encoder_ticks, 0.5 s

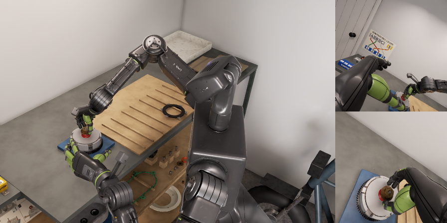R joints -60 147 51 105 73 -76 115, 525 -222 104, -1 0 -100, 73 -68 -1, 39, tips 15 19 124, 24 73 125, 6 73 125, -10 41 62, -22 40 56. L joints 23 46 -2 140 65 -50 80, 408 108 304, 16 -96 -24, -97 -10 -24, 96, tips 15 12 123, 21 -106 124, 4 -106 125, -13 -107 122, -28 -104 102. Torso joints 381. Base. Camera 135 987 1107, 4 -81 -58, -99 -11 9
1361,3717,2623,3247,2878,1184,3351,39,15,19,124,24,73,125,6,73,125,-10,41,62,-22,40,56,2311,2568,2020,3641,2783,1478,2962,96,15,12,123,21,-106,124,4,-106,125,-13,-107,122,-28,-104,102,381,0,0,2048

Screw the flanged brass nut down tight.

1379,3716,2629,3243,2898,1176,3334,45,15,17,124,24,77,126,6,77,125,-10,40,65,-22,40,58,2310,2568,2020,3642,2783,1478,2962,96,15,12,123,21,-106,124,4,-106,125,-13,-107,122,-28,-104,102,381,0,0,2048
